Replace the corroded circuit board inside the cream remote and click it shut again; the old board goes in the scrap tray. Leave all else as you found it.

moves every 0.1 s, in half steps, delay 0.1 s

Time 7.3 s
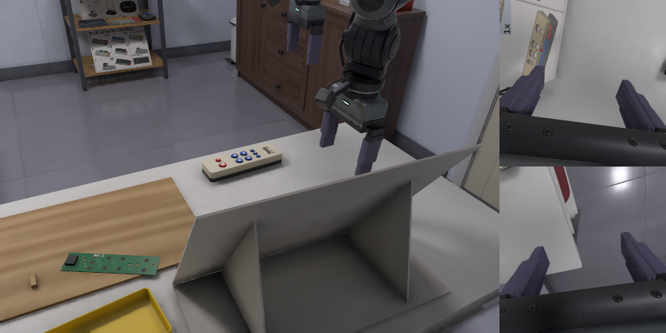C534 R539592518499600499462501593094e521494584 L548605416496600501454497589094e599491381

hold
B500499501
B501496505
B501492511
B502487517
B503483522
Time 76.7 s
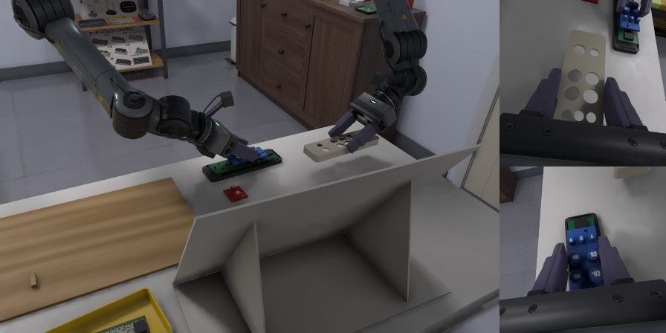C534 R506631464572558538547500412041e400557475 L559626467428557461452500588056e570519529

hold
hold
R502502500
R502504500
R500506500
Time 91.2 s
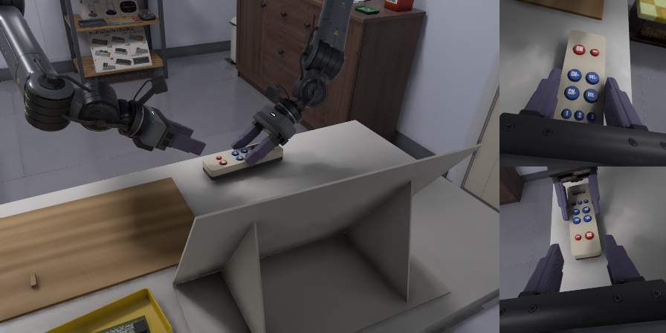C534 R477616448574555540547500412054e380551470 L501632461428557461453501588056e564528531

L500510500499500504519
hold
hold
hold
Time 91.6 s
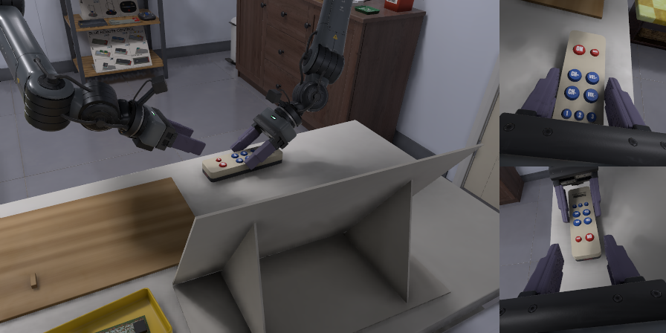C534 R477616448574555540547500412054e380551470 L501634461427556461453500588067e563530530

hold
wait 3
L500478500
L500454500
L508440503
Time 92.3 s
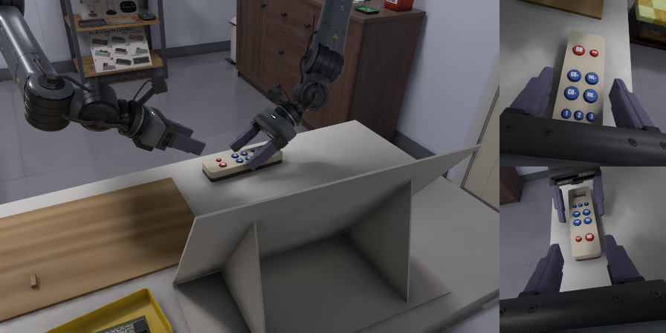C534 R477616448574555540547500412054e380551470 L501632461427556461453500588075e564529531

L513432506
L519422511
L521420511
L513450508
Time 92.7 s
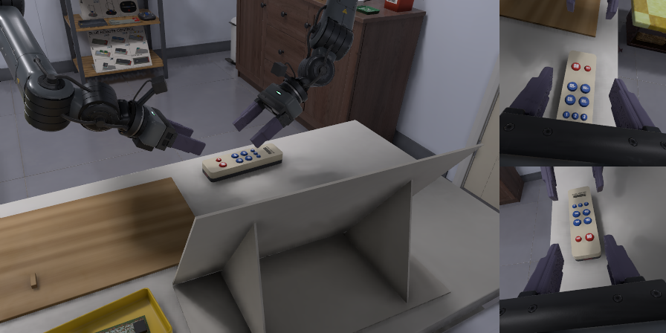C534 R477616448574555540547500412054e380551470 L504614462427556461453500588075e572515539

L504484501
hold
hold
hold
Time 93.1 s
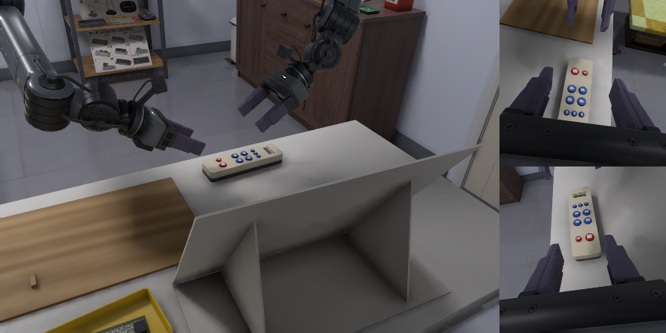C534 R477616447574555540547500412054e380551470 L505610463427556461453500588075e573514540

hold
hold
hold
hold
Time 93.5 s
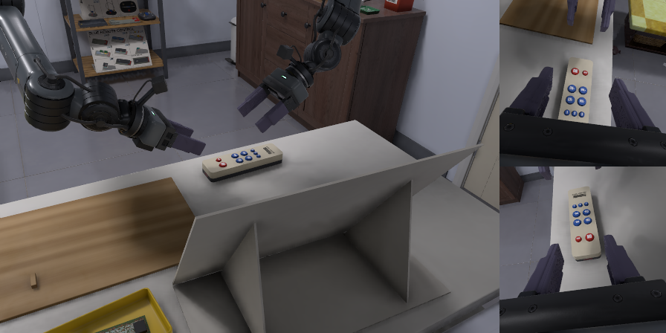C534 R477616448574555540547500412054e380551470 L505610463427556461453500588075e573514540

hold
hold
hold
hold
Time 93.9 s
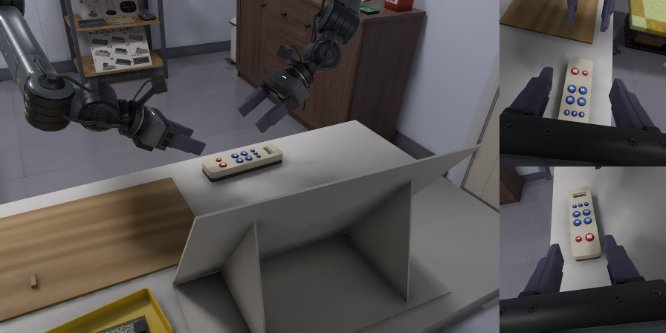C534 R477616448574555540547500412054e380551470 L505610463427556461453500588075e573514540

hold
hold
hold
hold
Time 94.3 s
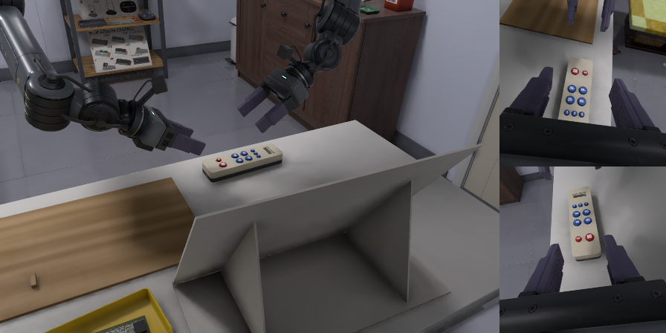C534 R477616448574555540547500412054e380551470 L505610463427556461453500588075e573514540

done
